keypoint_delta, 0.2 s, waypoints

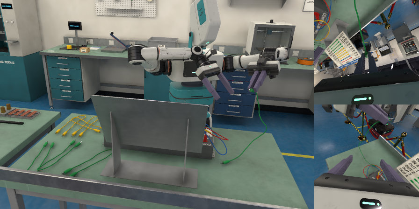R 336 427 1149, 52 64 -57, -74 1 -67, 109. L 408 342 998, -51 42 -75, 74 -23 -63, 12. Base. Camera 725, 1 39 92, 100 -3 0

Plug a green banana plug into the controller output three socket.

R500500500500499500500499500 L499450502492501506510496490 B500500500
